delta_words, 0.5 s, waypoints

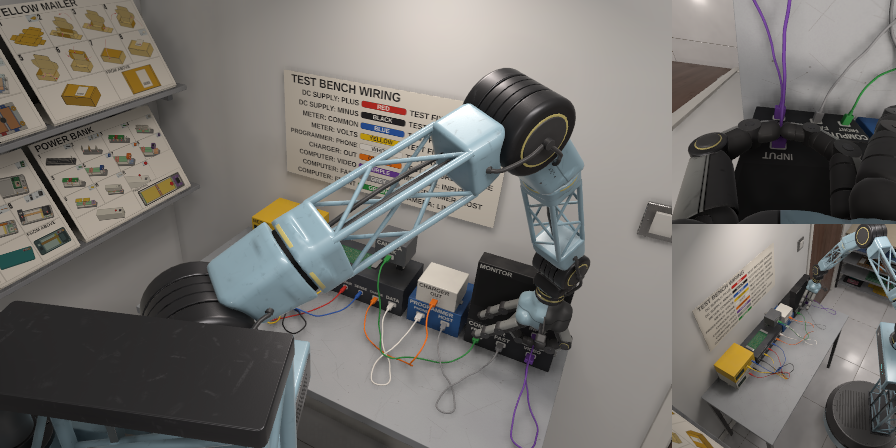R 482 877 908, 5 98 17, -90 -3 43, 0, tips 0 -16 158, 30 125 157, 0 6 159, -30 126 155. Base. Camera 975, 1 52 86, 100 -2 0

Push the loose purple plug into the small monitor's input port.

R left 1 near 1 ccw 1t500502500i500502498m500497498r500500500 B500500501
